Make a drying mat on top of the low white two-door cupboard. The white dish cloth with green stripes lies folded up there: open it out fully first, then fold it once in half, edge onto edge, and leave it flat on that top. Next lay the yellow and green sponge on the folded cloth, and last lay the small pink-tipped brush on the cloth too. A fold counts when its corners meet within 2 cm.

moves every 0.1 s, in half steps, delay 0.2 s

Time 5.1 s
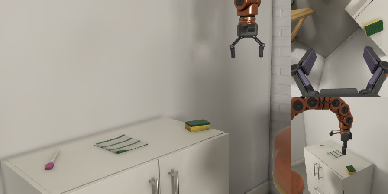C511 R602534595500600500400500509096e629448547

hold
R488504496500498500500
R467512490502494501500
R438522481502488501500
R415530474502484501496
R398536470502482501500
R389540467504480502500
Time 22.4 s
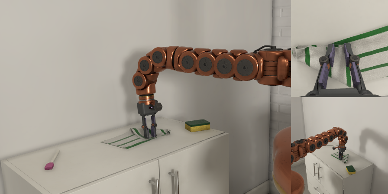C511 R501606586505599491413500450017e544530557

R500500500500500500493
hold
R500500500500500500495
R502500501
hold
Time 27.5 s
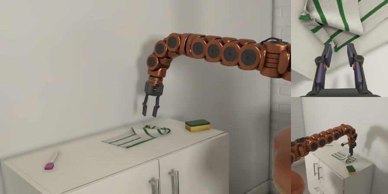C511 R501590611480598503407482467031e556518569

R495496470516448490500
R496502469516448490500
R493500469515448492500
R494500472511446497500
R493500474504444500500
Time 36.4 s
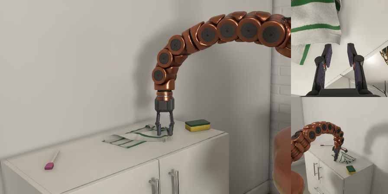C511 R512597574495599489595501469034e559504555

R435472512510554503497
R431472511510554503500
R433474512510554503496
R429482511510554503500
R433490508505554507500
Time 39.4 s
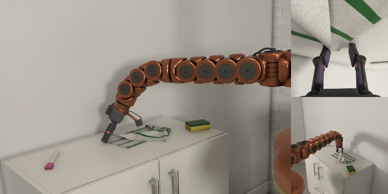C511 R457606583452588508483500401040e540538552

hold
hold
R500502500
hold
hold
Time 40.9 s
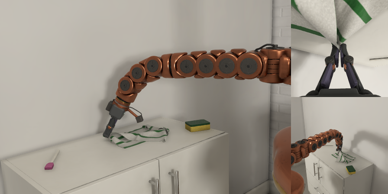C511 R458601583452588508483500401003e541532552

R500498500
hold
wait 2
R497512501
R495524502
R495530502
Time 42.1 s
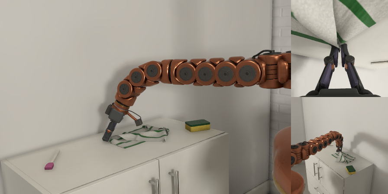C511 R456606584453588508483500401012e540541553

hold
hold
hold
R500500500500502500510
hold
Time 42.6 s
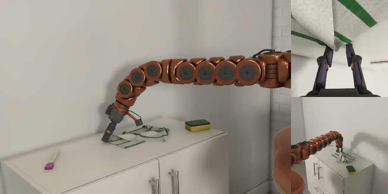C511 R457606583453588508483500401030e540539553

hold
hold
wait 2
R500496500
R502478501499500502503
R504460500500500500500
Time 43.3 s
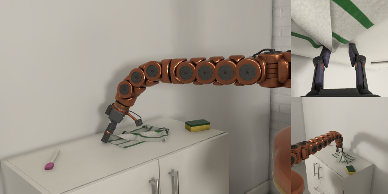C511 R457606583453588508483500402040e540539552

R513454496499500493500
R520466492498498486500
R517484493498498487497
R507496499498500495500
hold
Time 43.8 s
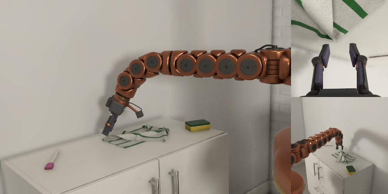C511 R459597582457590508483500401043e540533552

hold
hold
hold
hold
R494508511502500505492
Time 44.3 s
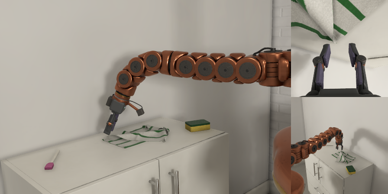C511 R460598582459591507483500401040e539534552

R487518520502500513486
R487524520502500513500
R491524513502500510500
R494524508
R498524504
R500516500
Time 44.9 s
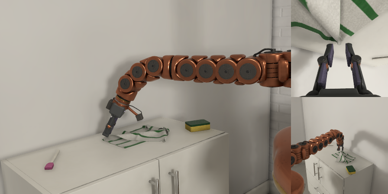C511 R457603586451587509483500401026e541539555

hold
hold
hold
R501500498500500500496
R500498500500500500490
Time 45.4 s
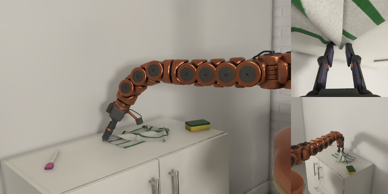C511 R457605587451587509483500401026e541541555

R500498500500500500490
R500498500500500500491
R501500498500500500486
hold
hold
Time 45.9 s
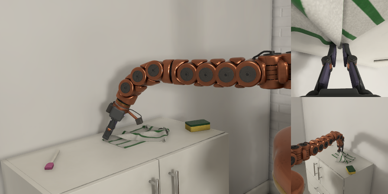C511 R457605587451587509483500401008e541541555

hold
hold
R502496501
R503486499
R505474498
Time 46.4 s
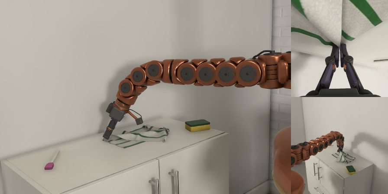C511 R457605587451587509483500401002e541540555

R505468498
R504470500
R504484500
R502496501
hold
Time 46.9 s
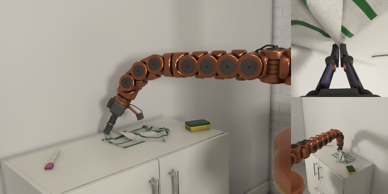C511 R458599586451587509483500401002e542532555

hold
R511482492500512500500
R520466483498522499500e509424473
R529450475498530499500e516414465
R538452470496536498500e520416456
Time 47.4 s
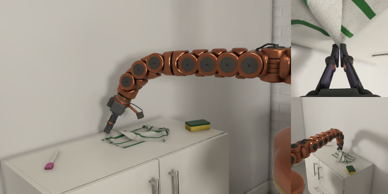C511 R459597585451587511477500403002e543524552

R546448463497542496500e518412439
R554450456497546496500e514414426
R556460448497546496500e512422416
R559472438497546496500e510436411
R561484435496546495500
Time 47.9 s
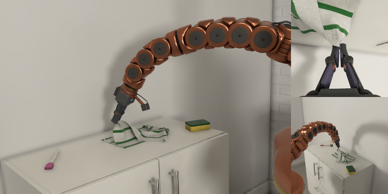C511 R471585575459587526445498417002e547502535

R561494435496546495500
R558504436497548496500
R557518433498548495500
R553530433496548495500
R548542435496548495500
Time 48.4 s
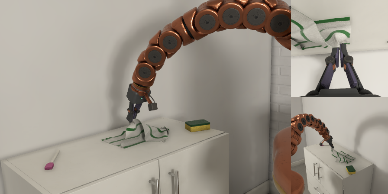C511 R487582559473588538415498447002e550494512

R541552438496550495500
R533564445496550495500
R526570455495550497500
R517564464496544498500
R509550473498532499500
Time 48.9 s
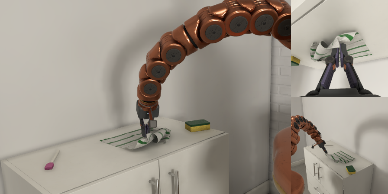C511 R498595544494590543401499489002e546504501

R505526487498518499500
R502508496
R503500499
hold
hold
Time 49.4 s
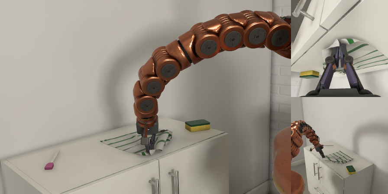C511 R500604540504591542400500509002e544510502

hold
R500498500500500500510
R500496500500500500520
hold
R500496500500500500525
R501490498
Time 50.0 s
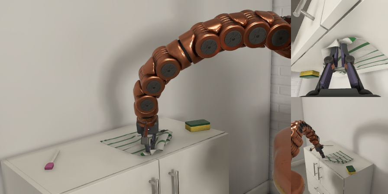C511 R500604539504591542400500508012e544510502

R502482496500500500513
R505464496498496499500
R507452499496490498500
R515460515493476496500
R520478531488460492500
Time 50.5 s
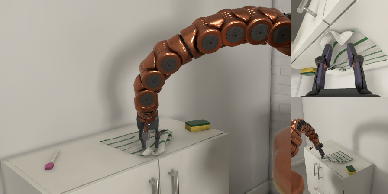C511 R501597539503591541400501505034e546504500

R527490543486450488500
R529498549486448488500
R530498551487448491500
R531496550487450491500
R532498551486450488500
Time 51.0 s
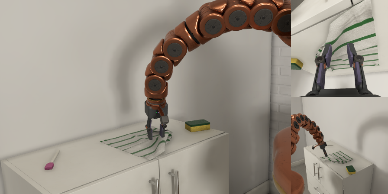C511 R508594550495595529407507463034e551494511

R532500551486448488497
R530498551487448491500
R531496552487448491500
R531498552486448488500
R531498552486448488500
